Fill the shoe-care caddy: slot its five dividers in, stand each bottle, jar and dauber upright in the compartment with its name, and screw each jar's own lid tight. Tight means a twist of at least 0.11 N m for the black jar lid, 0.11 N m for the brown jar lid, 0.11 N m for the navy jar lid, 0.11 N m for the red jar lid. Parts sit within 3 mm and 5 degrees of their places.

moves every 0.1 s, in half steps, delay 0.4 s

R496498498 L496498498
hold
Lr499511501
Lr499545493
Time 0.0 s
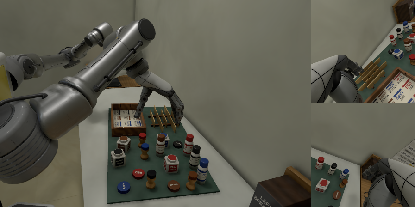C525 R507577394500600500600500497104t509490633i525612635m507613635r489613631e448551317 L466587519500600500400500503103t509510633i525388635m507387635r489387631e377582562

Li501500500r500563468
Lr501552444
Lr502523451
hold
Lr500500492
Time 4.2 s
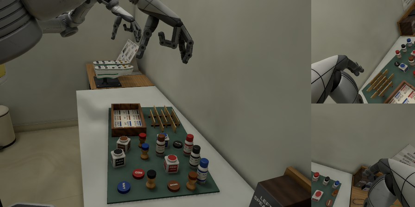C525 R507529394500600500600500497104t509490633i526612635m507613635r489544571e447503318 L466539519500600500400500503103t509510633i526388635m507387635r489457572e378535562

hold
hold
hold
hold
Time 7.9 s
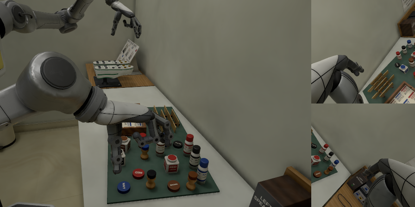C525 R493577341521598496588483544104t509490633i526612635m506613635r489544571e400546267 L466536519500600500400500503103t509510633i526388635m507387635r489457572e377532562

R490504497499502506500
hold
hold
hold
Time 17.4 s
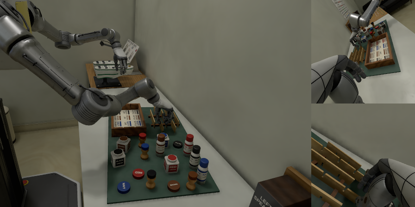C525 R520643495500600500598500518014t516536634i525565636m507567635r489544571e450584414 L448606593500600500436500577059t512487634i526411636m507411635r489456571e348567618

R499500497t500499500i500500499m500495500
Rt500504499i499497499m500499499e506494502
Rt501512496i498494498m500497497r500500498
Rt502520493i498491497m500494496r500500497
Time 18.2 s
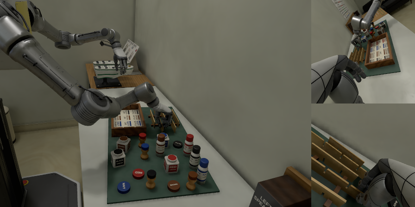C525 R521647495500600500598500518000t517541634i525557636m507558634r489544570e449585414 L448606593500600500436500577059t512487634i526411636m507411635r489456571e348567618

R488430498t502519492i496489495r500501497
R475410493501500498500t502519492r500501497
R447410488t502520492r500501497e507484462
R419426482501500496500t502519493e495496456
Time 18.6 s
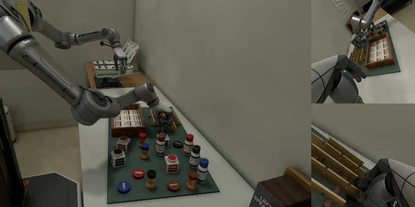C525 R521644495500600500598500518000t517542634i527556636m506557634r489544566e450584413 L448606593500600500436500577059t512487634i526411636m507411635r489456571e348567618

R397456478499500496500t502519493m499494497r500501498e476514455
R387482477499500496500t501519493e464528459
R385506478501500496500t501519493r500501499e455534465
R395522479501500498500t501519492e453536471
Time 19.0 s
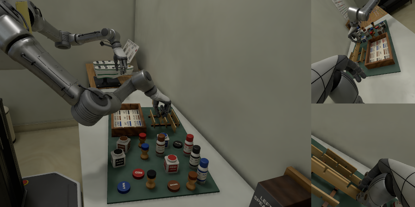C525 R513628494502600501598498518000t517542634i525556636m507557634r489545562e451581405 L448606593500600500436500577059t512487634i526411636m507411635r489456571e348567618

R429536485t501520492e464528483
R465540492t501520492
R489528496t501519492
Rt501519492
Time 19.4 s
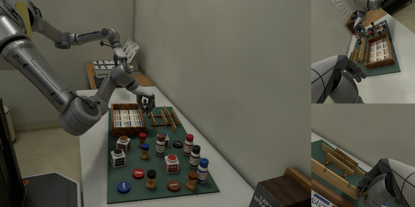C525 R491625490507600502598493518000t517542634i525556636m506557634r489546560e442588397 L448605593500600500436500577059t512487634i526411636m507411635r489456571e348567618

Rt501519492
Rt501519493
Rr499499503
hold
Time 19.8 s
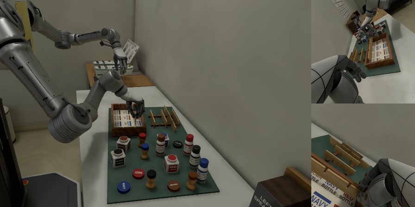C525 R484631488506600501598494518000t517542634i525556636m506557634r489546560e438591396 L448606593500600500436500577059t512487634i526411636m507411635r489456571e348567618

hold
Rr500498502
hold
hold
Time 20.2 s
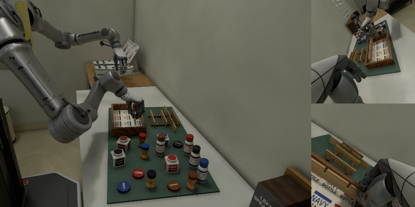C525 R484631488506600501598494518000t517542634i525556636m506557634r488545563e438591396 L448605593500600500436500577059t512487634i526411636m507411635r489456571e348567618

Rr500498501
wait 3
R498508499506500502500
R496516499510500501500
R497518497510500501500
R498514495
R500510494
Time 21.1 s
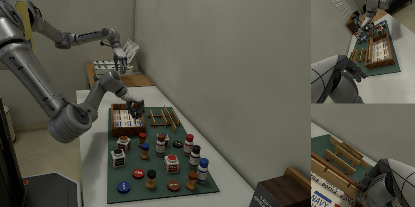C525 R484631488506600502598494518000t517542634i525556636m506557634r488542565e438591395 L448606593500600500436500577059t512487634i526411636m507411635r489456571e348567618

R500506494502500501500 L499498497
R499504496500500500500
R499506497498500499500
R497508501496500499500
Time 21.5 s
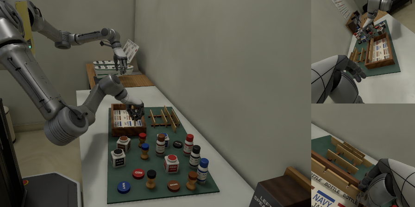C525 R484635488505600507598494518000t517542634i525556636m506557634r488542565e435592394 L448605593500600500436500577059t512487634i526411636m507411635r489456571e348567618

R497510501
R497508501498500499500
hold
hold
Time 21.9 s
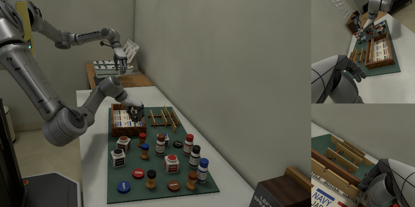C525 R484637488505600506598494518000t517542634i525556636m506557634r488542565e435593394 L448605593500600500436500577059t512487634i526411636m507411635r489456571e348567618

hold
R498500499
R498502499
R499504497500498500500
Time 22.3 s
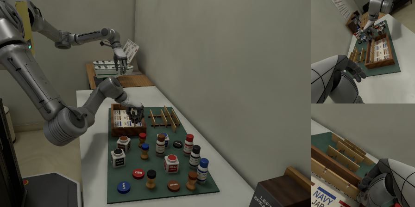C525 R484638488505600504598494518000t517542634i525556636m506557634r488542565e435593395 L448605593500600500436500577059t512487634i526411636m507411635r489456571e348567618

R499506497
R498506499
R497504501
R499502497
R500504494
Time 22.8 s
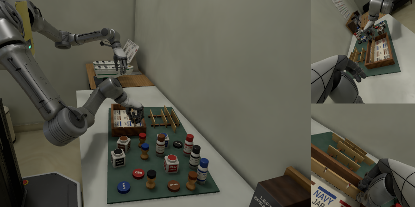C525 R484639488505600504598494519000t517542634i525556636m506557634r488542565e435593395 L448605593500600500436500577059t512487634i526411636m507411635r489456571e348567618

R499506496
R499508497
R498512499e503500503
R498514499
